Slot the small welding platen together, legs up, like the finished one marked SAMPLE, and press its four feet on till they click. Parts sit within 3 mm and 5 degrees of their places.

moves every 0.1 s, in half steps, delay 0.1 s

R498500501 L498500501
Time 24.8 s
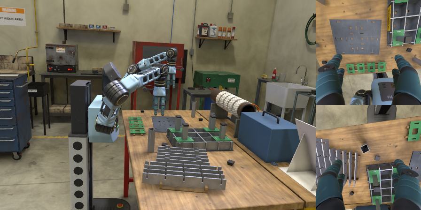C514 R503590575500600500491500600112t519434631i519566631m481566631r481434631e453558522 L522572675500600500508500400112t519566631i519434631m481434631r481566631e458554695

R498496501 L498496501
R498490501e501490502 L496490502e502492499
R497478499e501478502 L496478502e502480499
R496466500e502464499 L496466500e501464502
R496452500e502454499 L497452499e502454499
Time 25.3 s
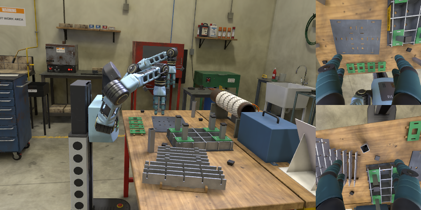C514 R504589575499600500491500600112t519434631i519566631m481566631r481434631e453557522 L522571675500600500508500400112t519566631i519434631m481434631r481566631e459553695

R496442502e503446501 L497442499e505448496
R498430501e503440505 L498432501e504442485
R498430501e501440506 L498430501e503440483
R498434501e502440504 L498434501e502442490
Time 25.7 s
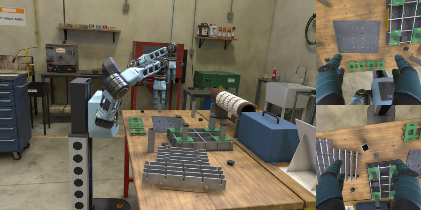C514 R503580575499600500491500600112t519434631i519566631m481566631r481434631e453549522 L522562675500600500508500400112t519566631i519434631m481434631r481566631e459545694

R498440501e501442502 L496440500e502444499
R498442501e501442502 L496444502e502444499
R498446501e500444500 L496446502e504446503
R498444501e500444500 L498444501e504446498
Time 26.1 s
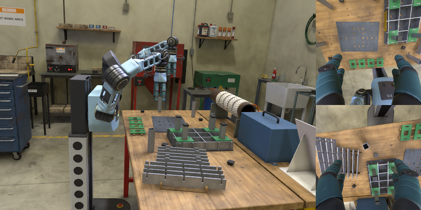C514 R503570575499600500491500600112t519434631i519566631m481566631r481434631e453539523 L522552675500600500508500400112t519566631i519434631m481434631r481566631e459536693

R496442500e503444501 L498442501e503444496
R497442499e503444501 L497442499e502446499
R498442501e503444501 L496442500e502444499
R498442501e501444502 L496442500e501444497
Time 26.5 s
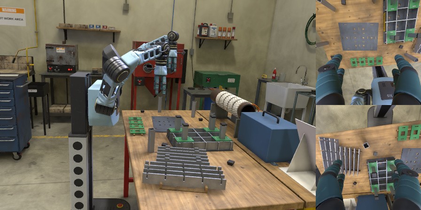C514 R503561575499600500491500600112t519434631i519566631m481566631r481434631e453530523 L523543675500600500508500400112t519566631i519434631m481434631r481566631e459526693

R496444502e501444502 L496444502e503446501
R496444502e501444502 L498444501e504446500
R496446502e502444499 L498446501e504446503
R498442501e503442501 L498442501e504444498
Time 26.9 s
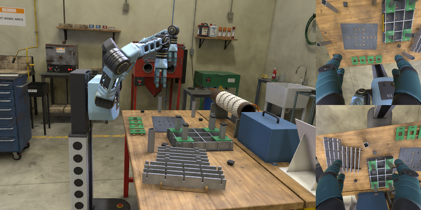C514 R503552575499600500491500600112t519434631i519566631m481566631r481434631e453521523 L522534675500600500508500400112t519566631i519434631m481434631r481566631e459517693

R498442501e503442501 L498442501e502444499
R497440499e501442502 L496440502e503442496
R497442499e501442502 L496442500e502444499
R496442500e501444502 L496444500e503446501
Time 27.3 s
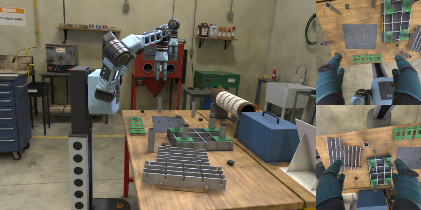C514 R504543575499600500491500600112t519434631i519566631m481566631r481434631e453512523 L523524675500600500508500400112t519566631i519434631m481434631r481566631e459508693

R496446502e503446501 L496446500e504448505
R496454502e504448498 L498454501e503448510
R498464501e503456496 L498464501e501454511
R498476501e501470497 L498476501e500470509
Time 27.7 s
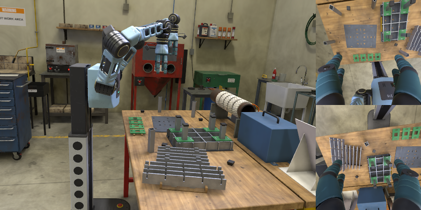C514 R503534575499600500491500600112t519434631i519566631m481566631r481434631e453503523 L522516675500600500508500400112t519566631i519434631m481434631r481566631e459499694

Le502486504
hold
hold
hold
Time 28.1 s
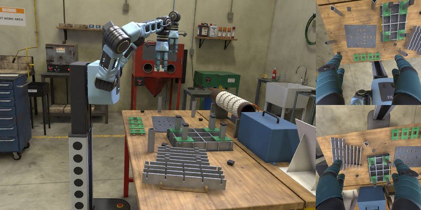C514 R504532575499600500491500600112t519434631i519566631m481566631r481434631e453499522 L523513675500600500508500400112t519566631i519434631m481434631r481566631e459495695

B501501503
B503502513
B507505528
B511508544
L500502509 B514511557
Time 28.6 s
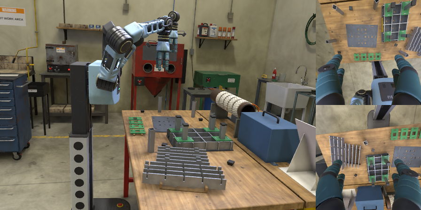C514 R506531579500600500488500599112t519434631i519566631m481566631r481434631e458499525 L521513679500600500512500401112t519566631i519434631m481434631r481566631e457495698

B517513567
B518515573
R494498501 B519516576
B519516577
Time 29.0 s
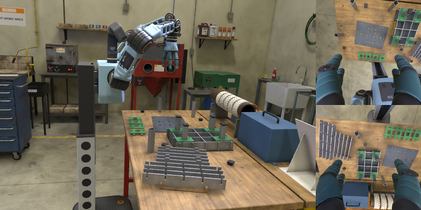C514 R518532603499600500470500595112t519434631i519566631m481566631r481434631e480499541 L515513705500600500530500404112t519566631i519434631m481434631r481566631e448495711

B518515574
B516513567
B514511557
B511508545
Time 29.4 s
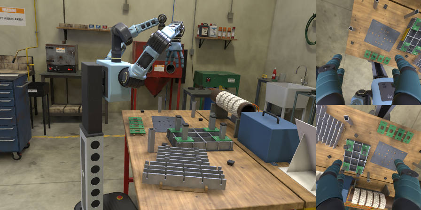C514 R525532633499600500451500587112t519434631i519566631m481566631r481434631e501499564 L501513732500600500549500413112t519566631i519434631m481434631r481566631e434495723

B507506530
B504503515
hold
hold
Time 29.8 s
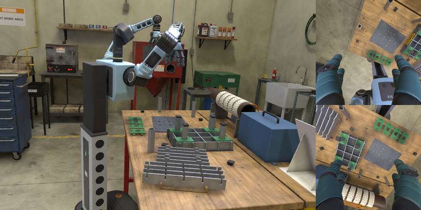C514 R526532647500600499443500582112t519434631i519566631m481566631r481434631e509499576 L492513744500600500557500418112t519566631i519434631m481434631r481566631e427495728

hold
hold
hold
hold
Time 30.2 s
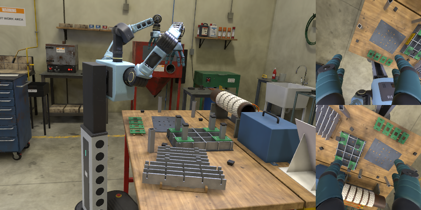C514 R526532646499600500443500582112t519434631i519566631m481566631r481434631e509499576 L493513742500600500557500418112t519566631i519434631m481434631r481566631e427495728

hold
hold
hold
hold
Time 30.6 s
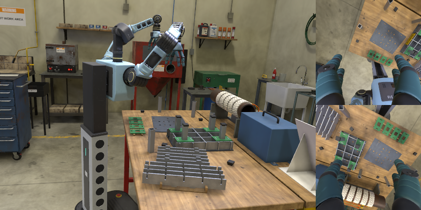C514 R526532647500600500443500582112t519434631i519566631m481566631r481434631e509499576 L493513743500600500557500418112t519566631i519434631m481434631r481566631e427495728

hold
hold
L496500500500498500500
L495506503496492500500
L490518511489484501500e492514526
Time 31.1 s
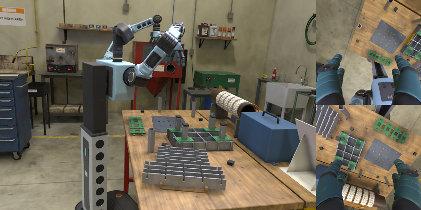C514 R526532647499600500443500582112t519434631i519566631m481566631r481434631e509499576 L493513743500600500557500418112t519566631i519434631m481434631r481566631e427495728

L486542527483480502500e488526548
L482572546478484504500e482544573
L477604564474490506500e475562592
L470632576469494506500e463582604
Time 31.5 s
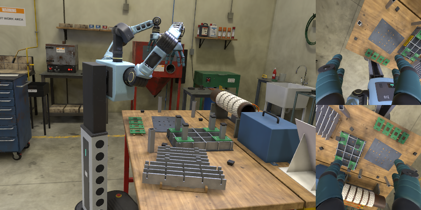C514 R526532646499600500443500582112t519434631i519566631m481566631r481434631e509499576 L491519746499600493564495423112t519566631i519434631m481434631r481566631e425498734

L458652580469496504500e449602611
L442666579470492501500e432620608
L425672574472488498500e412634600
L409674568478482495500e392642581
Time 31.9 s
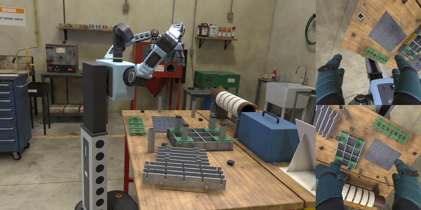C514 R526532647499600500443500582112t519434631i519566631m481566631r481434631e509499576 L486541758497597476567484427112t519566631i519434631m481434631r481566631e418513752

L391670563483478493500e375640558
L375662558489472492500e357636531
L359648552498468492500e343620502
L344628548507472492500e337600474
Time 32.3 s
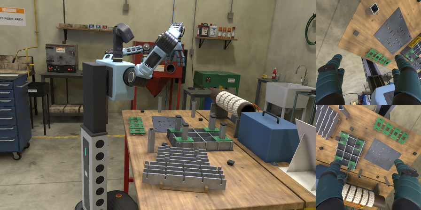C514 R526531647499600500443500582112t519434631i519566631m481566631r481434631e509499576 L468573770505593465575473439112t519566631i519434631m481434631r481566631e392541763

L332608543517478494500e338578449
Re504500503 L327586536523484498500e349552430
L328566529529486504500e364528419
Re504498500 L333544522531488509500e380500411
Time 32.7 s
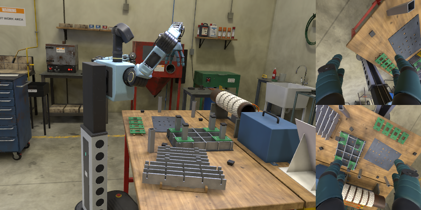C514 R526531647499600500443500582112t519434631i519566631m481566631r481434631e509499576 L445589777513595472580474447112t519566631i519434631m481434631r481566631e372551757

L346524516532492516500e400484411
L364510508531496518500e420474416
L388500503527498518500e442470430
L413494499521498516500e461472446
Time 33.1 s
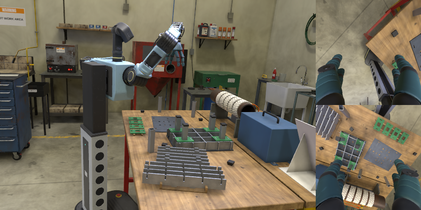C514 R526531647499600500443500582112t519434631i519566631m481566631r481434631e510499576 L420595781508599490584488448112t519566631i519434631m481434631r481566631e353550742

L442492499513498514500e476478465
L466494499
L484496499504500505500
L495498498
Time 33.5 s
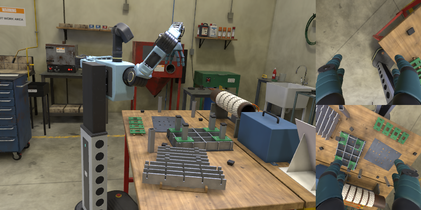C514 R526531647499600500443500582112t519434631i519566631m481566631r481434631e510500576 L408595782501600499586499448112t519566631i519434631m481434631r481566631e348546735

hold
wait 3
L500498496
L499496494
hold
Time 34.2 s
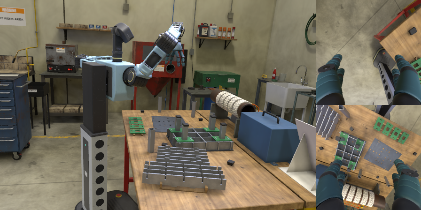C514 R526531647500600500443500582112t519434631i519566631m481566631r481434631e510500576 L407595782500600500585500448112t519566631i519434631m481434631r481566631e347546734

hold
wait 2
R500500496
R509498491501502497500e494496496
R524496482502504495500e489496490
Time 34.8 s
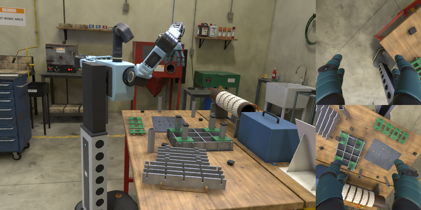C514 R526531647500600500443500582112t519434631i519566631m481566631r481434631e510500576 L407594781500600500585500448112t519566631i519434631m481434631r481566631e347546734

R543492469502506490500e480494481
R563486450502510486500e474496473
R581482428502512481500e466496465
R598478404502516477500e459498455
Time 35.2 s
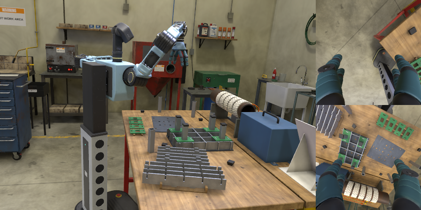C514 R533530642505600501446502584112t519434631i519566631m481566631r481434631e507499573 L407594781500600500585500448112t519566631i519434631m481434631r481566631e347546734

R608474377503518474500e451502448
R613472346500522473500e445506440
R612474313500524471500e438512435
R606482281497524475500e435520429 L498498496500500500500
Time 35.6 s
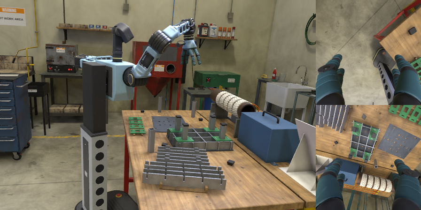C514 R551527623517598502455506589112t519434631i519566631m481566631r481434631e500499566 L407594781500600500585500448112t519566631i519434631m481434631r481566631e347546734

R591494250496526478500e431530426
R571512227493528481500e431540425
R548532206495530485500e431552425
R523556192497532493500e436564426
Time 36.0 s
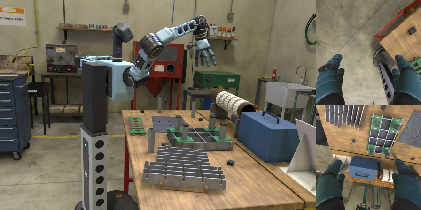C514 R567527578529596498471511595112t519434631i519566631m481566631r481434631e488506550 L407594781500600500585500448112t519566631i519434631m481434631r481566631e347546734

R496582187499534498500e444576429
R469610191503536505500
R447640208505538511500
R427662238506536517500e470590450 L500500500
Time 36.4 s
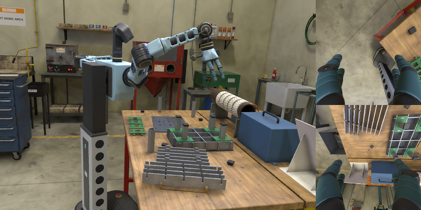C514 R566539535529596496486509599112t519434631i519566631m481566631r481434631e481516542 L407594781500600500585500448112t519566631i519434631m481434631r481566631e347546734

R414678275506530522500e480588459
R407682316504524527500e486588467
R406676354505518529500e492582475
R411660389503514530500e498568483
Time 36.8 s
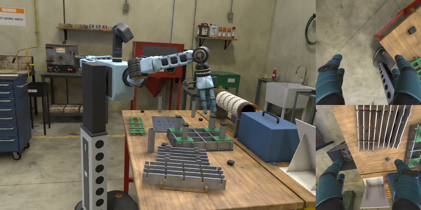C514 R553567499518598497501502600112t519434631i519566631m481566631r481434631e477531534 L407594781500600500585500448112t519566631i519434631m481434631r481566631e347546734

R422640420504508527500e501562488
R433614443502506523500e501546493
R449586462502502517500e500536496
R465556477499502512500e500522496
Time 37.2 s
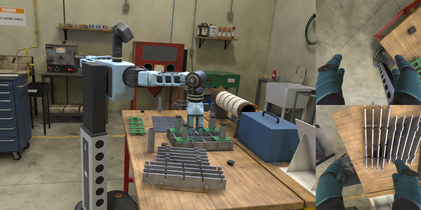C514 R540589486504600500506500600112t519434631i519566631m481566631r481434631e477541532 L407594781500600500585500448112t519566631i519434631m481434631r481566631e347546734

R480528490499500507500e497512499
hold
hold
hold
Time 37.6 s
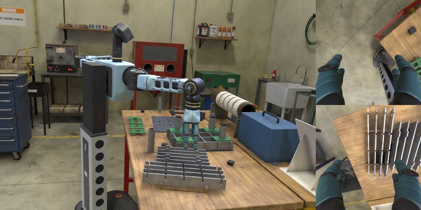C514 R537594484500600500506500600112t519434631i519566631m481566631r481434631e477544531 L407594781500600500585500448112t519566631i519434631m481434631r481566631e347546734

R500500500
hold
R500502500t500502501i500497501m500497501r500503501
R501504502t500510503i500485504m500485504r500515504
R501508502t500505500i500495500m500495500r500505500
R501514502
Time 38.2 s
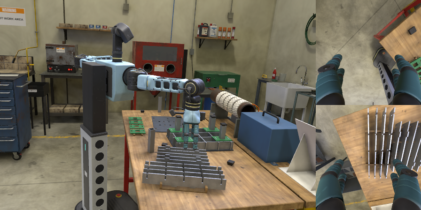C514 R537595484500600500506500600100t519441633i519558633m481558633r481443633e477544531 L407594781500600500585500448112t519566631i519434631m481434631r481566631e347546734

R498518501t500500498i500502498m500502498r500498498
R498520501t500499500
R498520501t500509502i500486503m500486503r500514503
R500520500t500504500i500496500m500496500r500503500
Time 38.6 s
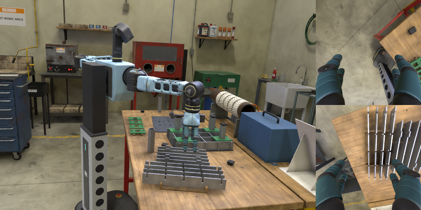C514 R536598484500600500506500600103t519440632i519559632m481559632r481441632e477545531 L407594781500600500585500448112t519566631i519434631m481434631r481566631e347546734

R501522502t500502499i500498499m500498499r500502499
R501522502t500500499i500502498m500502498r500498498
R501522502t500503499i500499498m500499498r500501498
R500520500i500497499m500497499r500503499
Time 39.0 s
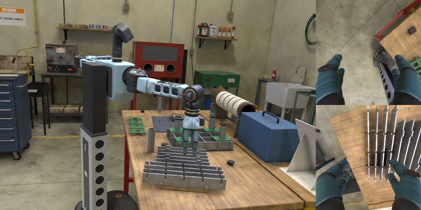C514 R537601484500600500506500600094t519445632i519555632m481555632r481445632e477546531 L407594781500600500585500448112t519566631i519434631m481434631r481566631e347546734

R498522501t500504500i500496500m500496500r500504500
R500520500t500505500i500495500m500495500r500505500
R500522500t500505500i500495500m500495500r500505500
R501520502t500504500i500495500m500495500r500505500
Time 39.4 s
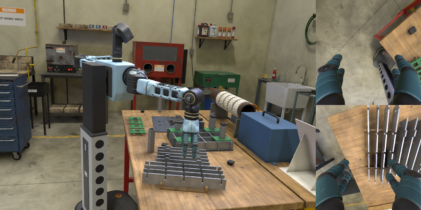C514 R536605484500600500506500600083t519450631i519550631m481550631r481450631e476548531 L407594781500600500585500448112t519566631i519434631m481434631r481566631e347546734

R499522503t500505500i500495500m500495500r500505500
R499522503t500505500i500495500m500495500r500505500
R498522501t500505500i500495500m500495500r500505500
R500520500t500505500i500495500m500495500r500505500
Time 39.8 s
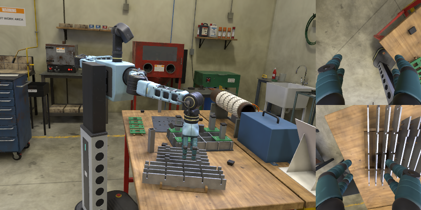C514 R537609484500600500506500600072t519456631i519545631m481545631r481455631e476549531 L407594781500600500585500448112t519566631i519434631m481434631r481566631e347546734

R500520500t500505500i500495500m500495500r500505500
R500520500t500505500i500495500m500495500r500505500
R500522500t500505500i500495500m500495500r500505500
R498522501t500505500i500495500m500495500r500505500
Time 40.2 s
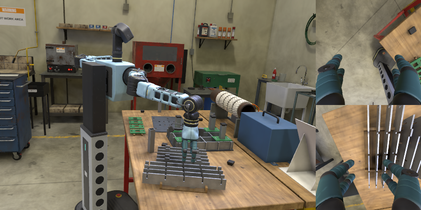C514 R537613484500600500506500600059t519463631i519539631m481539631r481461631e477551531 L407594781500600500585500448112t519566631i519434631m481434631r481566631e347546734

R499522503t500505500i500495500m500495500r500505500
R499522503t500505500i500495500m500495500r500505500
R501520502500502500500t500505500i500495500m500495500r500505500
R500520500t500505500i500495500m500495500r500505500
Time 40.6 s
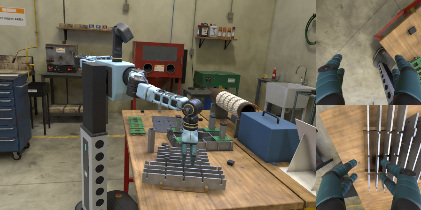C514 R536616484500600500506500600049t519468631i519534631m481534631r481466631e477552531 L407594781500600500585500448112t519566631i519434631m481434631r481566631e347546734

R500520500t500505500i500495500m500495500r500505500
R500522500t500505500i500495500m500495500r500505500
R501522502t500505500i500495500m500495500r500505500
R501522502t500504500i500495500m500495500r500505500
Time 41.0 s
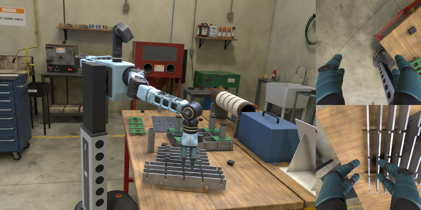C514 R537620484500600500507500600037t519475631i519528631m481528631r481472631e478553531 L407594781500600500585500448112t519566631i519434631m481434631r481566631e347546734

R499520503t500505500i500495500m500495500r500505500
R498522501t500504500i500495500m500495500r500505500
R500520500t500505500i500495500m500495500r500505500
R500522500t500504500i500495500m500495500r500505500
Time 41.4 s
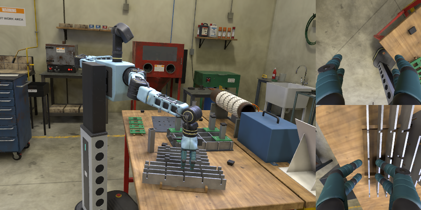C514 R536623484500600500507500600027t519479631i519523631m481523631r481477631e478554531 L407594781500600500585500448112t519566631i519434631m481434631r481566631e347546734

R500522500t500504500i500495500m500495500r500505500
R498522501t500503500i500495500m500495500r500505500
R498520501t500505498i500493498m500493498r500507498
Rt500501500i500498500m500498500r500502500
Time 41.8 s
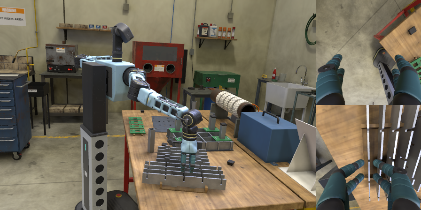C514 R536627484500600500507500600015t519485631i519516631m481516631r481483631e479556531 L407594781500600500585500448112t519566631i519434631m481434631r481566631e347546734

Ri500499500m500499500r500501500
hold
R501500502
hold
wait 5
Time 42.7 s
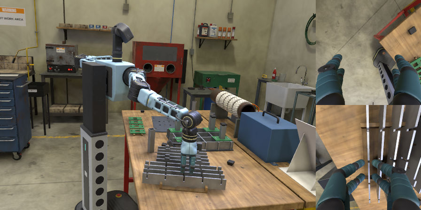C514 R537628484500600500507500600015t519485631i519515631m481515631r481484631e479556531 L407594781500600500585500448112t519566631i519434631m481434631r481566631e347546734

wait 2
R492512502500498500500
R486526502500496500500
R484536503
R487540502t500505500i500496500m500496500r500504500
R495538503
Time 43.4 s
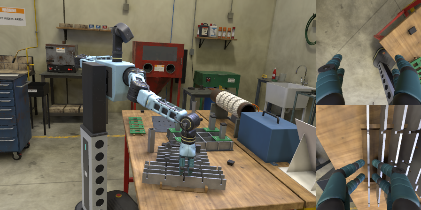C514 R535631484500600500505500600015t519485631i519515631m481515631r481484631e478558531 L407594781500600500585500448112t519566631i519434631m481434631r481566631e347546734

R498534501t500505500i500496500m500496500r500504500
R501524502t500505500i500496500m500496500r500504500
Rt500505500i500496500m500496500r500504500
Ri500496500m500496500r500504500
